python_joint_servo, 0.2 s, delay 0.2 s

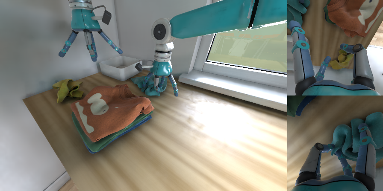R joints 78 18 -79 55 82 -77 83, 547 -66 34, 0 0 -100, 86 -50 0, 2, tips 0 -9 120, 76 0 122, 0 6 119, -75 0 122. L joints 91 43 -84 75 -80 83 -112, 543 175 173, -4 -1 -100, -95 -32 4, 39, tips 0 26 123, 93 0 112, 0 -26 123, -96 0 109. Torso joints 400. Base. Head 0 35. Camera 165 0 268, 82 0 -58, 0 -100 0
right.servo_j([1.363, 0.313, -1.371, 0.965, 1.439, -1.345, 1.446])
right.gripper.move(0.002)
right.move_thumb(0.000, -0.009, 0.120)
right.move_index(0.076, 0.000, 0.122)
right.move_middle(0.000, 0.006, 0.119)
right.move_ring(-0.075, 0.000, 0.122)
left.servo_j([1.589, 0.745, -1.465, 1.317, -1.390, 1.447, -1.949])
left.gripper.move(0.039)
left.move_thumb(0.000, 0.026, 0.123)
left.move_index(0.093, 0.000, 0.112)
left.move_middle(0.000, -0.026, 0.123)
left.move_ring(-0.096, 0.000, 0.109)
torso.move(0.400)
base.move(0.000, 0.000, 0.000)
head.move(0.002, 0.612)

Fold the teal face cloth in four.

right.servo_j([1.334, 0.482, -1.373, 1.274, 1.419, -1.365, 1.482])
right.gripper.move(0.000)
right.move_thumb(0.000, 0.003, 0.113)
right.move_index(0.075, 0.000, 0.122)
right.move_middle(0.000, -0.008, 0.110)
right.move_ring(-0.076, 0.000, 0.122)
left.move_thumb(0.000, 0.027, 0.123)
left.move_index(0.096, 0.000, 0.108)
head.move(0.002, 0.614)
